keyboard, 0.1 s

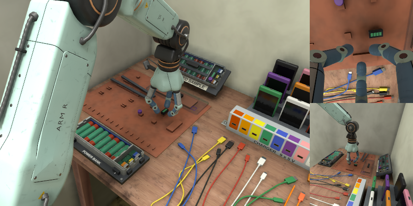R 51 553 673, 0 100 0, 98 0 22, 30, tips 0 -24 147, 20 11 147, -20 12 147. Camera 608, 2 62 78, 100 -4 0

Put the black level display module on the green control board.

> d2 f1 w8 q2
